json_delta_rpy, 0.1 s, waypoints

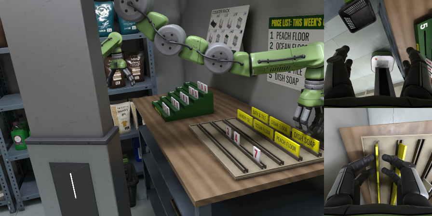R 99 -776 96, 0 0 -100, -40 92 0, 17, tips 19 -16 147, 18 17 146, -18 16 146, -18 -16 147. L 639 102 167, 0 0 -100, 0 -100 0, 126, tips 18 74 147, 18 -74 147, -18 -74 147, -18 74 147. Base. Camera -842 -469 503, 93 21 -31, 19 -98 -9

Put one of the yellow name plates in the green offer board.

{"right": {"position": {"x": 2.2, "y": -0.9, "z": -4.2}, "grip": 0.14, "thumb": {"thumb_x": 0.0, "thumb_y": -0.1, "thumb_z": 0.0}, "index": {"index_x": 0.0, "index_y": 0.8, "index_z": -0.1}, "middle": {"middle_x": 0.0, "middle_y": -0.2, "middle_z": -0.1}, "ring": {"ring_x": 0.0, "ring_y": 0.1, "ring_z": 0.0}}, "left": {"position": {"x": -0.1, "y": 0.2, "z": 0.0}, "rotation": {"roll": 0.0, "pitch": -0.1, "yaw": 0.0}}, "base": {"forward": 0.0, "left": 0.8, "turn_left": 0.0}}
